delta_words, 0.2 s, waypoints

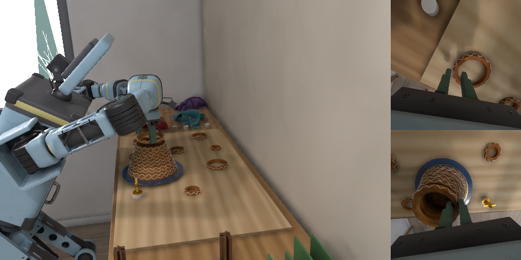R -180 476 1302, 0 100 -1, 32 -1 -95, 15. L -309 599 1747, -1 100 0, 48 1 -88, 24. Base. Camera 652, -1 32 95, 100 4 0

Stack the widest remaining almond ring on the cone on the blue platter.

R down 2 away 4 tipaway 0 close 5 L right 0
